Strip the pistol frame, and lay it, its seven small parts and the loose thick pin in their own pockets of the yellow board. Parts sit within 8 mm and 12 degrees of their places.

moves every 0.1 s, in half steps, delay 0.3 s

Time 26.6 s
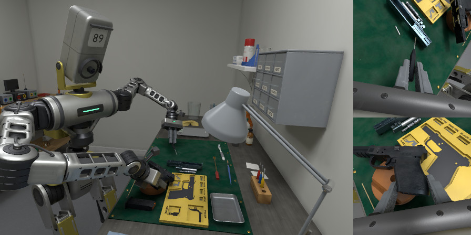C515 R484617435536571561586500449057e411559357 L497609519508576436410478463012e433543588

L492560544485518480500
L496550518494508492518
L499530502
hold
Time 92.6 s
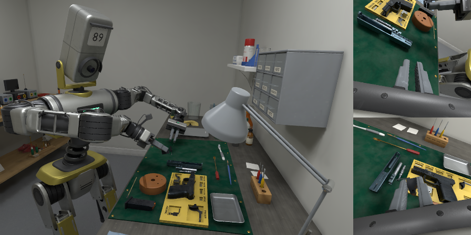C515 R491596467585553504531457415019e443548396 L497606517477548415405469508013e441555587

R504494495482480496500 L520468384485530550500
R501498498 L520468384486528548500
R500500500 L511468390487526544500
L499472401489522539500
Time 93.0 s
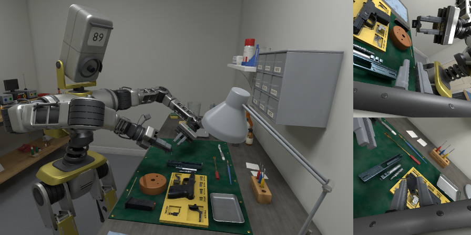C515 R494593465586549515547437438019e440537391 L500600495447527419425441530013e475553574

L485482425494512523500e539512435
L475492454497504509500e516502472
L480496478e504498493
hold
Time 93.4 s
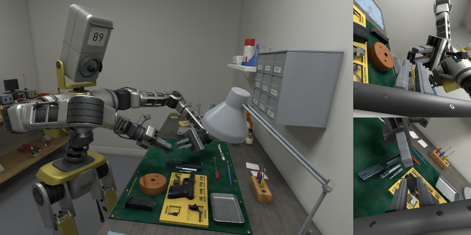C515 R494593465586549516548435441019e439536391 L502593470427497432458424549013e496555550

hold
hold
hold
hold
L496500494
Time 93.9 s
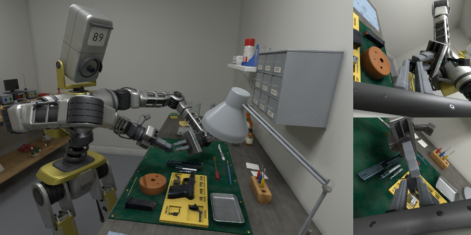C515 R494593465586549516548435441019e439536391 L499592466427495432459423550013e498555547

L489500488
L489500488
L492500493
hold
L498500499
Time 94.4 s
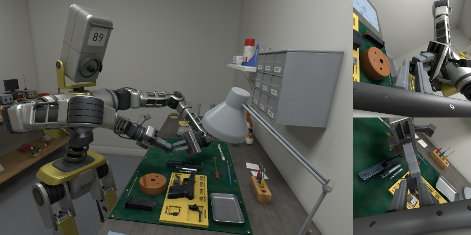C515 R494593465586549516548435441019e439536391 L498592464427495432459423550013e498555547

L498500499500500500487
hold
hold
hold
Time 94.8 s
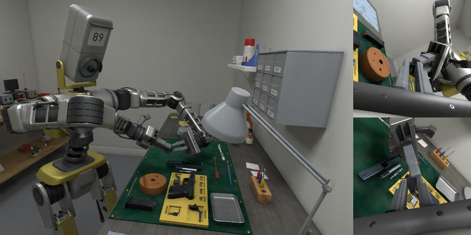C515 R494593465586549516548435441019e439536391 L497592464427495432459424550012e498555547

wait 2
L504500501
L507500504
L510500508
L513500511
L518500515
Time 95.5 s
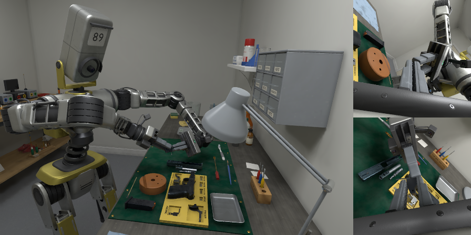C515 R494593465586549516548435441019e439536391 L497592464427495432459424550003e498555547

L520500517
L511500510
hold
L500500500
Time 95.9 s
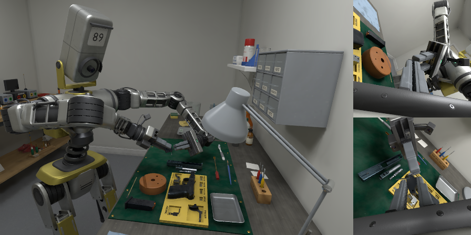C515 R494593465586549516548435441019e439536391 L501592467427495432459423550003e498555547

hold
R501500496 L501502496501500498500
R502506482506506502500 L506508481511502487500
R504512461514514503500 L515518463522504473500
R509518435522524505500 L520526446530504460500e518464464
R513522418525530506500 L525530439537504453500
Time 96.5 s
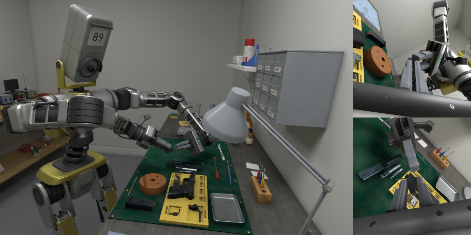C515 R494593465586549516548435441019e439536391 L502592467427495432459424550003e498556547

R513524410529532508500 L527530437538504449500e516460453
R512526407531532508500 L530532436538504449500e514462446
R512526407530534510500 L532530437538504449500
R512526407530534510500e458528450 L533528439538504449500
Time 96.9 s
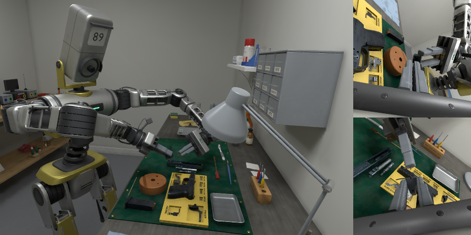C515 R496596453586551510540446426019e436541382 L506597457428528437441428536003e502549539

R513528405531534508500e456524454 L532528441538504449500e506460418
R513528405529534508500 L535526440538504449500e502470412
R512528407531534508500 L535524440537504451500e494470403
R513528411531534508500 L536524442538504449500e489476395
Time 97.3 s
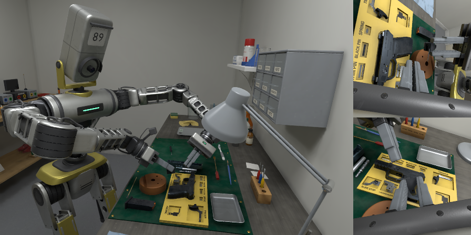C515 R498602433583556501522468408019e427548369 L512604444444568453418446520003e505540525

R509538423525528508500 L536524442538504449500e482488391
R508548439519522506500 L535530444537504453500e475508391
R503556465511512504500 L527548458529502463500e477526410
R502556488 L517566474518502477500e484542440
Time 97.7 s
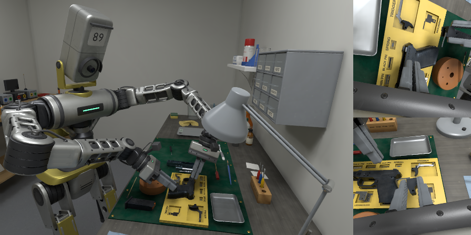C515 R501607415580560494502488401019e417553361 L519608433468591474405471512003e504534505

R500542500 L509562492508502488500e496544473
R499528502 L503546499
R500512500 L500522500
R500504500500500500510 L500508500499500502510
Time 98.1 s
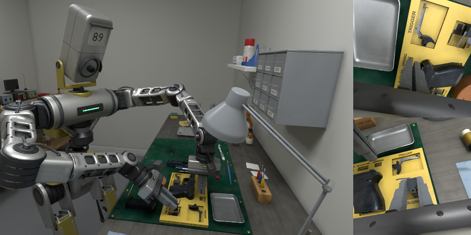C515 R502619404576564492489500401019e414560359 L526618422499600499401499511003e500539485

R500500500500500500509
L499500502
hold
hold
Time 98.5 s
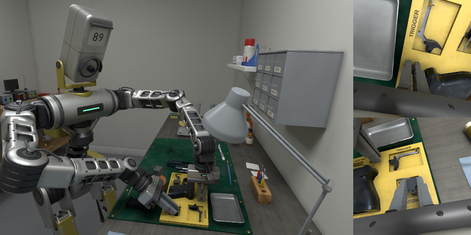C515 R502623404576564492489499401028e414562359 L526625422500600500401500511013e500544484

hold
R496476501 L500474500
R489452501500502500531 L501448504500500500540
R472430503 L500432525500500500540
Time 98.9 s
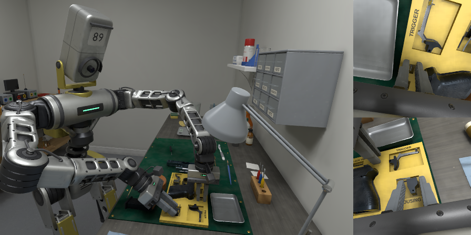C515 R502623405576564492489499401028e414562359 L526625422500600500401500511013e500544484

R453424508500500500500e473452478 L501434555500500500540
R432426509e462452475 L505446586500500500512
R417436510e454462472 L504464609
R423452508 L503474617
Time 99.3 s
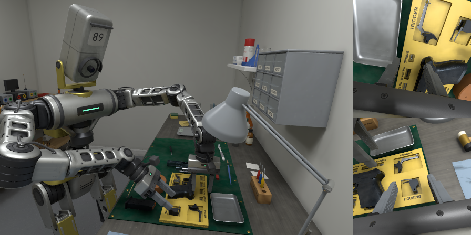C515 R498612405576564491489500401059e412558357 L526614426500600500401500511057e501538488

R443464506 L505474618e503494625
R472482503 L507472618e493498622
R491494501 L507472618e485508620
L505472618e478518617
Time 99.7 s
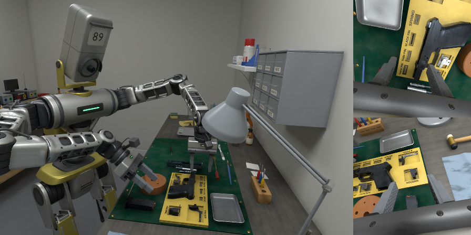C515 R482599407576564491489499401059e403550352 L527606448500600500401500511060e503529510

L504476613e470520608
L504478594e470514585
L504484571e473508561
L502492539e485506531
